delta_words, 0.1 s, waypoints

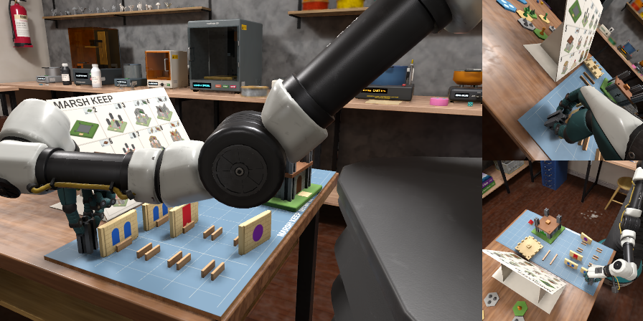R -283 294 614, 1 100 1, 17 -1 99, 19, tips 15 29 124, 24 63 125, 7 63 125, -10 40 64, -21 39 57. Base. Camera 357, 0 27 96, 100 0 0

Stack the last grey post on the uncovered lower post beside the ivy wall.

R left 1 up 20 away 1 tipnear 1 close 15t502520493i499490497m499491496r500500497l501500498 B500500500
